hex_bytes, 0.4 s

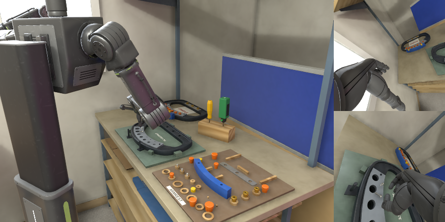R -143 531 1279, 0 100 0, 24 0 97, 6, tips 15 26 90, 15 53 91, 5 36 62, -8 34 56, -18 33 50. L -523 120 1419, 1 100 0, -54 0 -84, 81, tips 13 10 103, 18 -89 104, 3 -90 105, -11 -90 102, -24 -88 86. Base. Camera 609, -1 33 94, 100 2 0

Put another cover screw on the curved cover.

8348008EF8047FF822EBB800800800800800800800800800800800800800800800800800800800800800000800800800800800800800800800800800800800800800800800800
